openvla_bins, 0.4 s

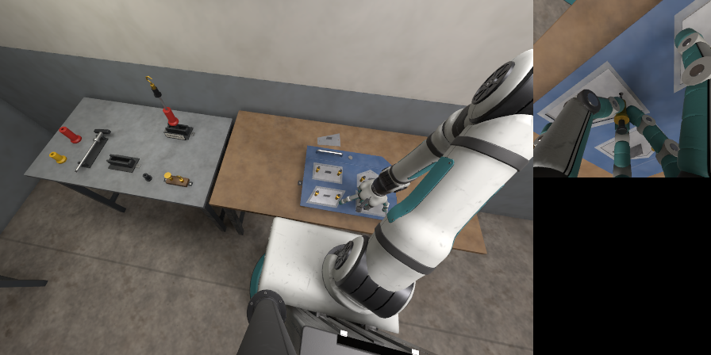R 410 94 899, 3 36 93, 18 -92 34, 7, tips 0 -9 144, 88 -29 145, 6 9 146, -8 11 147, -89 -29 145. Base. Camera 922, 0 -44 -90

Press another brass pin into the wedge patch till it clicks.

127 129 131 128 128 128 9 128 128 128 128 128 128 128 128 128 128 128 128 128 128 128 128 128 128
